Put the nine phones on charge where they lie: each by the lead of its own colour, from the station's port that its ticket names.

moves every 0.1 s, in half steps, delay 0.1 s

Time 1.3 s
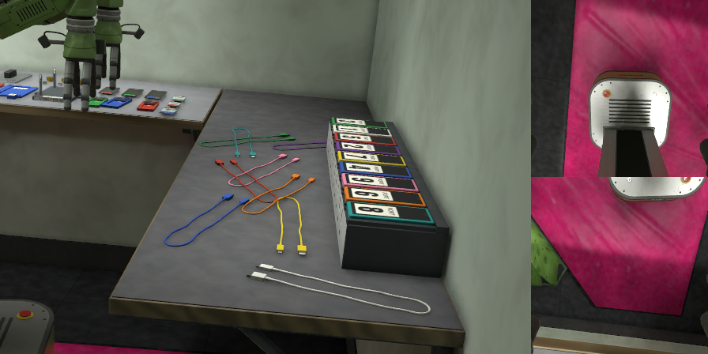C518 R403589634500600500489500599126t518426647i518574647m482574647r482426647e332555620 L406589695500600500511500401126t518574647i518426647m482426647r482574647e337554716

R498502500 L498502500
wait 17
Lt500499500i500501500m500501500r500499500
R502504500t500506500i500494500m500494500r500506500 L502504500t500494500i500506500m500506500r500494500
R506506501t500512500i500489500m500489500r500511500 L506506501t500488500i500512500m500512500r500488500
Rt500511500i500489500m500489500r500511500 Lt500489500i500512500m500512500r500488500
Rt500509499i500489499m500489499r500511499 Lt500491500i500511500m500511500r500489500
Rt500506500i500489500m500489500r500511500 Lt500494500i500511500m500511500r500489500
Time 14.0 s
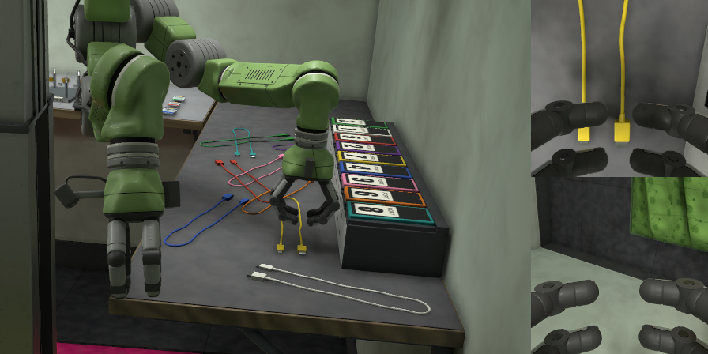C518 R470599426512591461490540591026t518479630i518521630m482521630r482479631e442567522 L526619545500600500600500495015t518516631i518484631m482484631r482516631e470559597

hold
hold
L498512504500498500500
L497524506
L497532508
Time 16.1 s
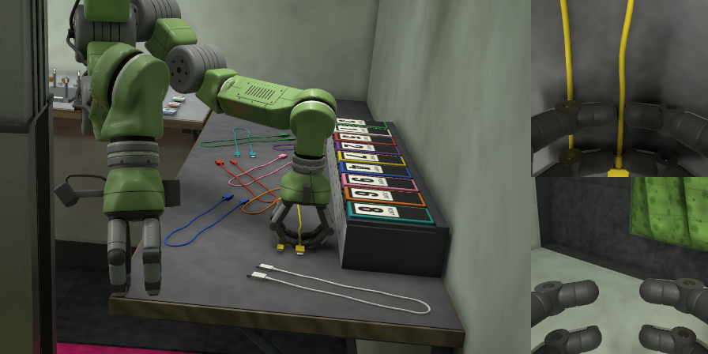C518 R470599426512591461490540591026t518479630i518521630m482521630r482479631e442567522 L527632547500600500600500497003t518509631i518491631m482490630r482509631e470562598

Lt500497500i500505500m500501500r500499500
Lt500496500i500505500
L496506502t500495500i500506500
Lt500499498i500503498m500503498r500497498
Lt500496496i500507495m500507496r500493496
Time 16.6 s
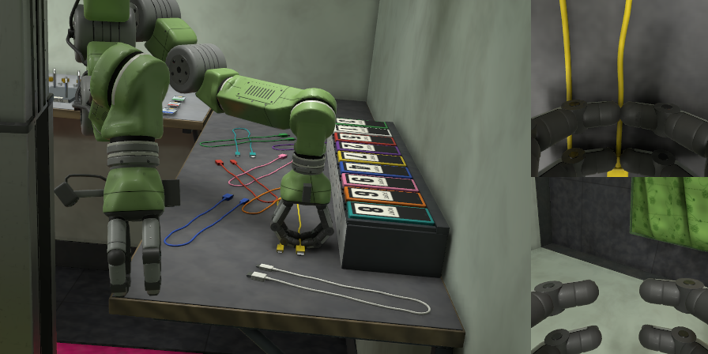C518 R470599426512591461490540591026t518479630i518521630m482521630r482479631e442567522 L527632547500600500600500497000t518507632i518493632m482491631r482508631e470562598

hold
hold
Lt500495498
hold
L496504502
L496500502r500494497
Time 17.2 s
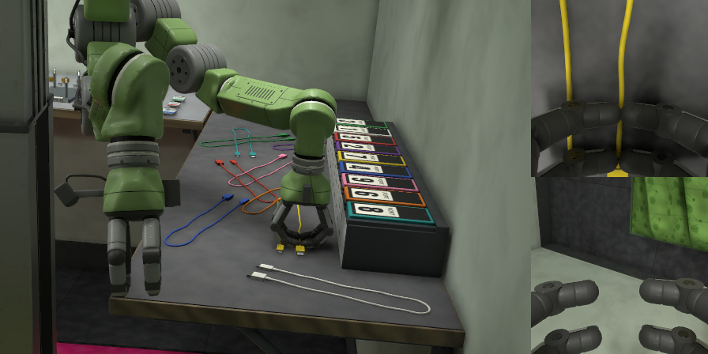C518 R470599426512591461490540591026t518479630i518521630m482521630r482479631e442567522 L527632547500600500600500497000t518507631i518493631m482492630r482508630e470562598

L496494502
L498486500
L498478500
L498478502
L498478502
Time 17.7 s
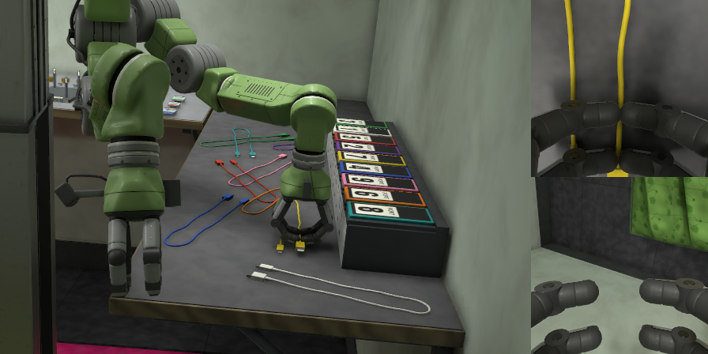C518 R470599426512591461490540591026t518479630i518521630m482521630r482479631e442567522 L527629547500600500600500497000t518507631i518493631m482492630r482508630e469562598

L498484502
L498492500
hold
L498500500
hold
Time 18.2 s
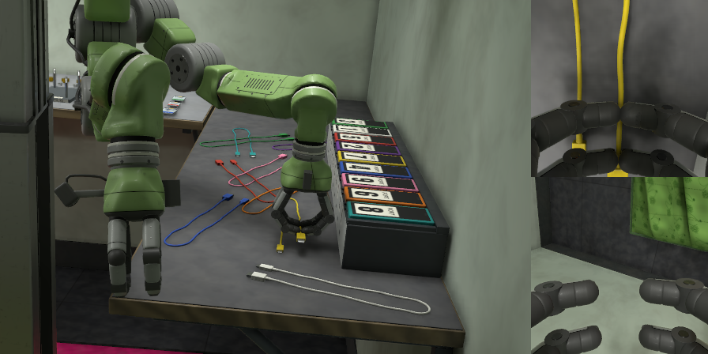C518 R470599426512591461490540591026t518479630i518521630m482521630r482479631e442567522 L526626547500600500600500497000t518507631i518493631m482492630r482508630e469561599

hold
hold
L498500504
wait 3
L485492508500494500500
L470482517500486500500
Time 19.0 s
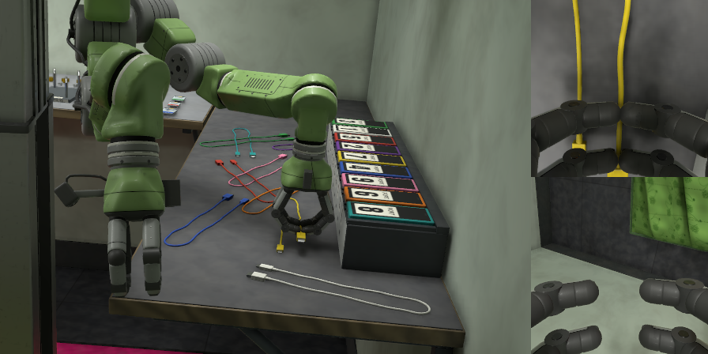C518 R470599426512591461490540591026t518479630i518521630m482521630r482479631e442567522 L526625547500600500600500498000t518507631i518493631m482492630r482508630e469561599

L465478528500474498500
L469476533498460498500
L480478538498450500500
L492480541500442500500
L498486542500440500500
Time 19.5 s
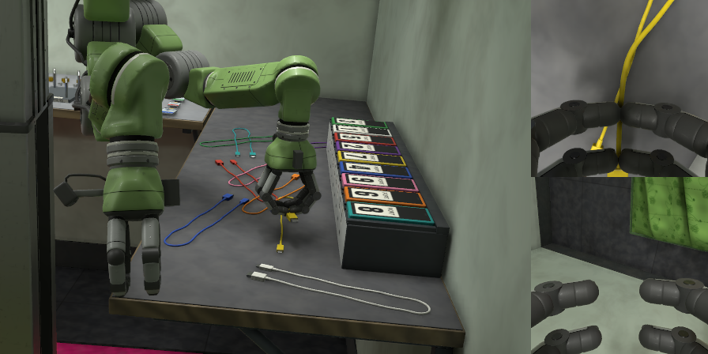C518 R470599427512591461490540591026t518479630i518521630m482521630r482479631e442567522 L519619555501600499595499532000t518507631i518493631m482492630r482508630e461567606

L500492544500442500500
L501500546500442500500
L499506546498440500500
L499512548500442498500
L501514546500442498500
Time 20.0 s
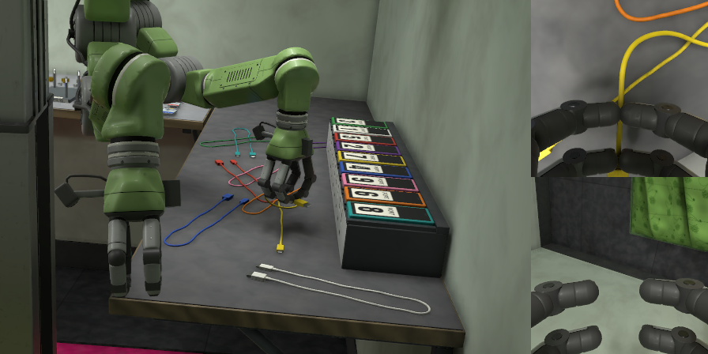C518 R470599426512591461490540591026t518479630i518521630m482521630r482479631e442567522 L520617567502600499563500578000t518507631i518493631m482492630r482508630e458571613

L500516544500442498500
L503516546500442498500
L505518546502448498500
L508522543502458500500
L516524537500472500500
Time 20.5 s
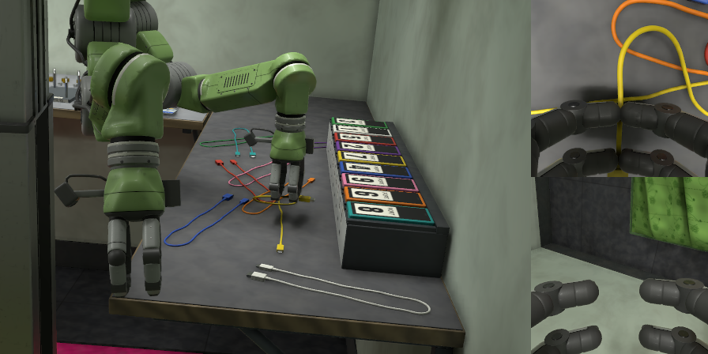C518 R470599426512591461490540591026t518479630i518521630m482521630r482479631e442567522 L521622580504600501516499599000t518507631i518493631m482492630r482508630e454576619

L523524528500484498500
L522518516
L517510506
L508506501
L502502502
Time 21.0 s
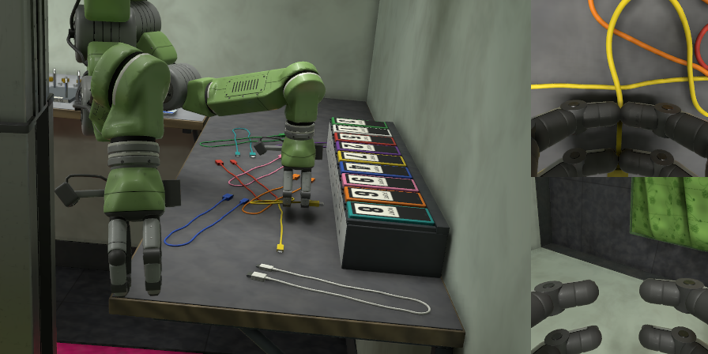C518 R470599426512591461490540591026t518479630i518521630m482521630r482479631e442567522 L526626584504600501505499600000t518507631i518493631m482492630r482507630e457577621

hold
L498500502
hold
hold
L506502501
L512502501
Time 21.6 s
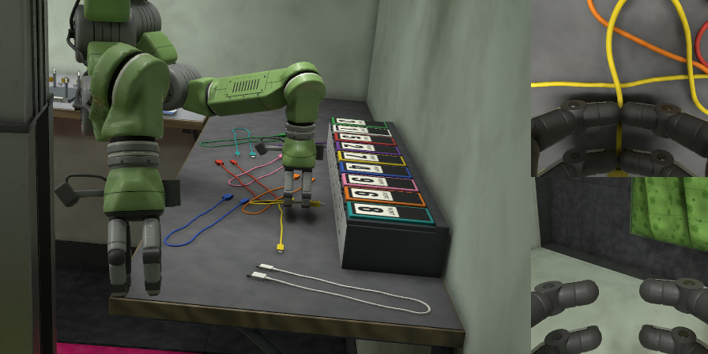C518 R470599426512591461490540591026t518479630i518521630m482521630r482479631e442567522 L527626585505600501505499600000t518507631i518493631m482492630r482507630e457577621

L516502502500500502500
L516502502
L514500501
L510502501
L508500501
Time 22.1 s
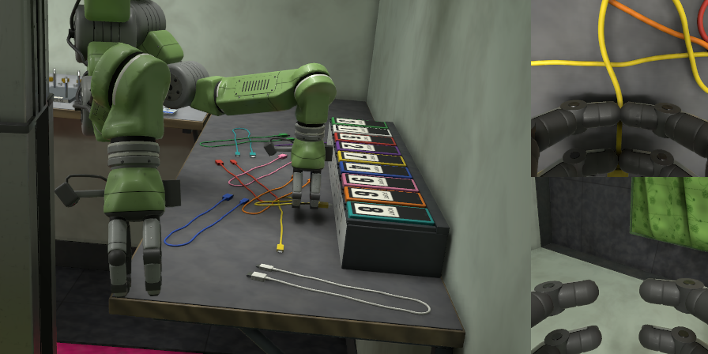C518 R470599426512591461490540591026t518479630i518521630m482521630r482479631e442567522 L531626585503600502505498600000t518507631i518493631m482492630r482507630e461575619

L508500501
L508502501
L512502501
L516500500i500508496m500507497r500493497
L518500500t500495496i500509495r500492496
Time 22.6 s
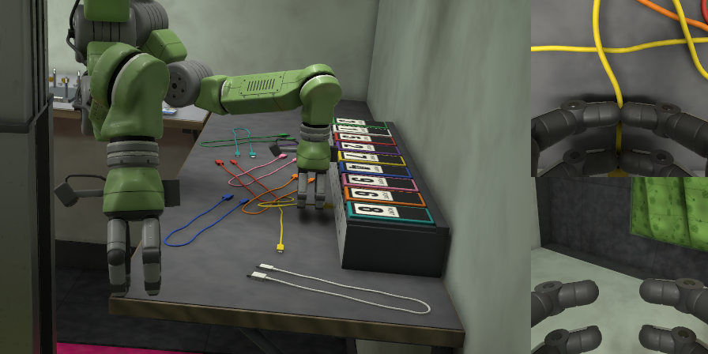C518 R470599426512591461490540591026t518479630i518521630m482521630r482479631e442567522 L534627584503600501506498600000t518507631i518493631m482492630r482507630e463574618

L522498500i500510495m500509496
L524496502t500494496i500511494m500509495r500491495
Lt500493495i500511493m500510494r500490494
Lt500492495i500512493m500511494r500489494
Li500513492m500511493r500488493
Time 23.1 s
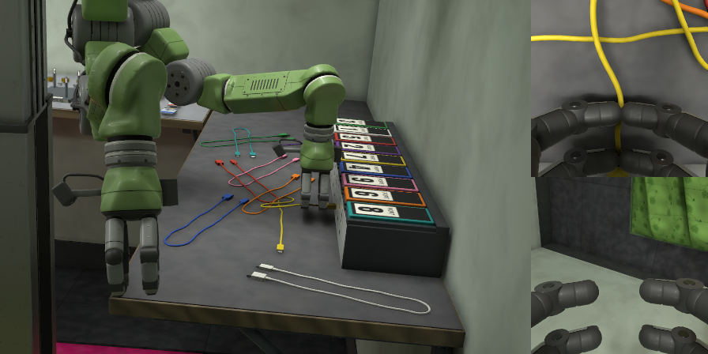C518 R469599426512591461491540591026t518479630i518521630m482521630r482479631e442567522 L535627584503600501506498600000t518507631i518494631m482492631r482507631e465573618

Lt500491494i500513491m500512492
Li500514491m500513492r500487492
L510500501t500490493i500515490m500514491r500486491
L506500501r500485491
L500500502t500489493i500516489m500515490r500484490
L496500502t500489492i500517488m500516489r500484489
L496500502t500488492i500518488m500517489r500483489
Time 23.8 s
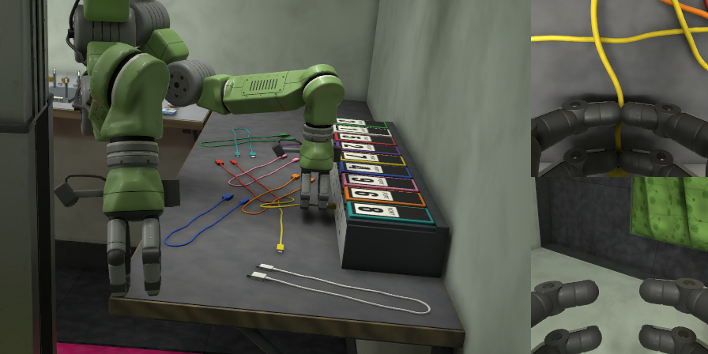C518 R470599426512591461490540591026t518479630i518521630m482521630r482479631e442567521 L535627584504600501506498600000t518507631i518494631m482492631r482507631e465573618

Li500519487r500483488
Lt500487491i500519486m500518488r500482488
Lt500489492i500518488m500517489r500484489
Li500516489m500516490r500485490
Lt500494495i500511492m500510493r500490493
Lt500502498i500500497m500500498r500500498
Lt500508499i500492499m500493500r500508500
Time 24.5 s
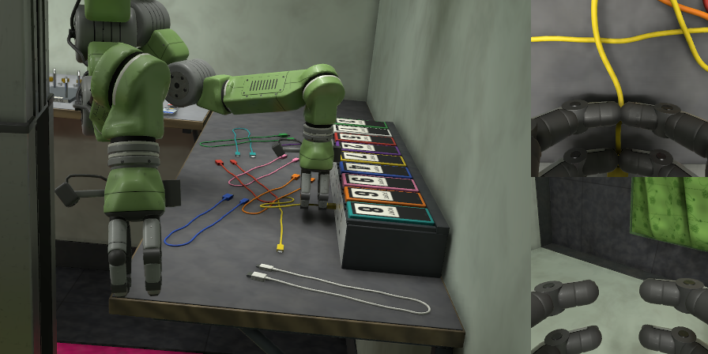C518 R470599426512591461490540591026t518479630i518521630m482521630r482479631e442567522 L535626584503600501506498600000t518507631i518494632m482492631r482507631e464573618

L496500500t500508500i500490500m500492500r500509500
Lt500507501i500490501m500492501r500509501
Lt500502500i500496500m500497500r500504500
Li500499500r500501500
L498500502
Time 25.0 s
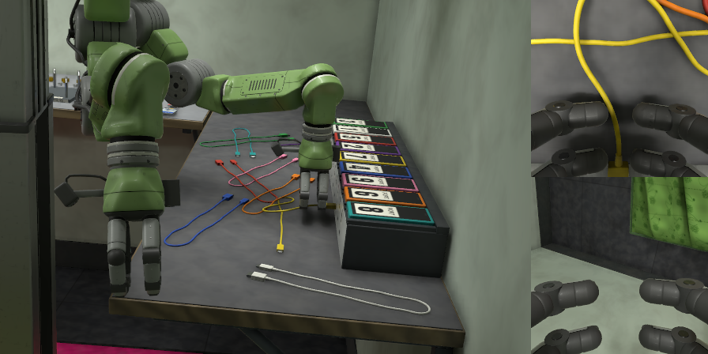C518 R470599426512591461490540591026t518479630i518521630m482521630r482479631e442567522 L535626584504600501506498600016t518516630i518484631m482484631r482516631e464573618

L498496502
L494490503
L488476503
L479464508
L466456523498500502500
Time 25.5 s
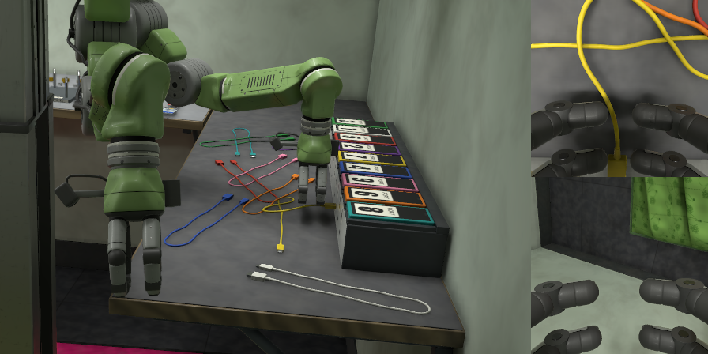C518 R470599426512591461490540591026t518479630i518521630m482521630r482479631e442567522 L533622585504600501505498600015t518515630i518484631m482484630r482516630e463573618

L456454543498496504500
L461456558499486506500
L472460565499472506500
Re500500498 L490458563498456504500e492470523
L504452560500444502500
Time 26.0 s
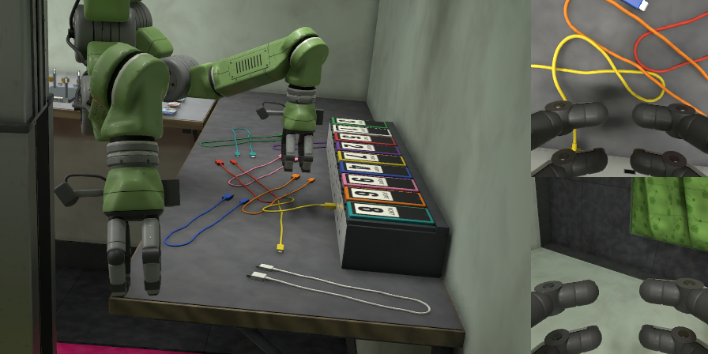C518 R470599427512591461490540591026t518479630i518521630m482521630r482479631e442567522 L524610598501600499490501600015t518515630i518484631m482484630r482516630e456573625

L509456555502440502500
L509466555500438502500
L509478555500438500500
L509492555502440500500
L507504554502442500500
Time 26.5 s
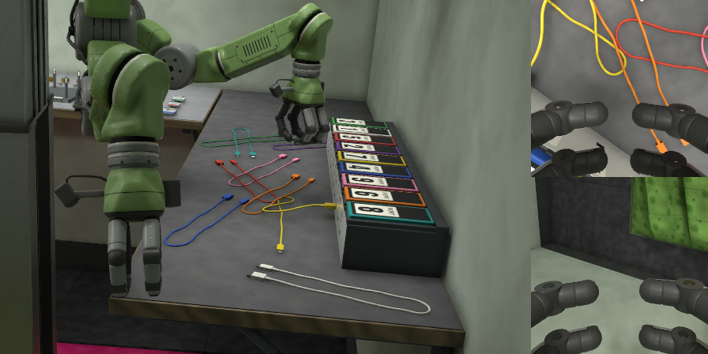C518 R470599426512591461490540591026t518479630i518521630m482521630r482479631e442567521 L527600613500600499438501578015t518515630i518484631m482484630r482516630e457567629

L507514548500448500500
L505536534500462500500
L504558522500478500500
L501576510500490500500
L498582504
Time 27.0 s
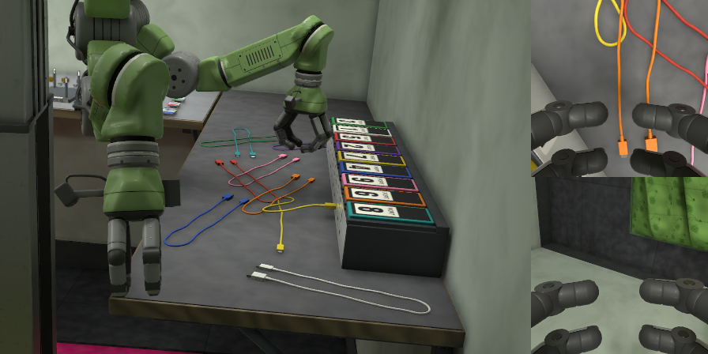C518 R470599426512591461490540591026t518479630i518521630m482521630r482479631e442567521 L529609622500600500414500551015t518515630i518484631m482484630r482516630e458572633

L496572500
L496556500
L498530500
L498510502
hold
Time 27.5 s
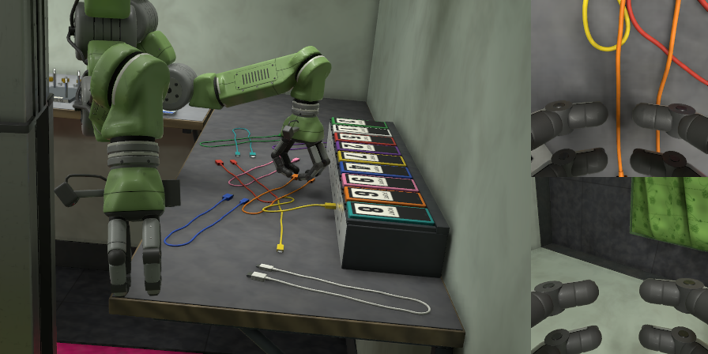C518 R470599426512591461490540591026t518479630i518521630m482521630r482479631e442567521 L529623622500600500414500551015t518515630i518484631m482484630r482516630e455579633

hold
L498512500500498500500
L500524500500496500500
L500532500
L498532502500498498500
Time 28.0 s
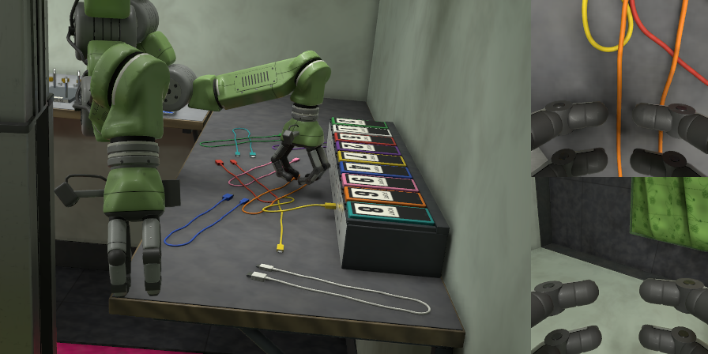C518 R470599426512591461490540591026t518479630i518521630m482521630r482479631e442567521 L529626622500600500413500549015t518515630i518484631m482484630r482516630e455580633

L496528502
L496522502
L498514500
L498510500
hold
